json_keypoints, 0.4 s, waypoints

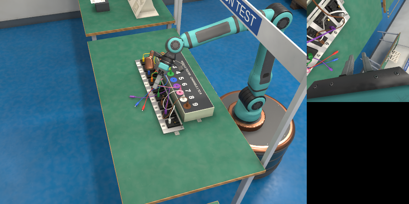R 744 157 1000, 50 49 -71, 23 72 65, 24. Base. Camera 925 1175 1962, -11 -68 -72, -99 17 0
{"arm": {"points": [683.0, 99.0, 1085.1, 738.5, 141.5, 985.1, 748.6, 173.3, 1013.9]}, "base": [0.0, 0.0, 0.000]}

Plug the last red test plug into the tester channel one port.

{"arm": {"points": [713.9, 92.3, 1048.2, 769.8, 122.3, 944.0, 760.1, 162.3, 959.6]}, "base": [-0.1, 0.0, 0.000]}
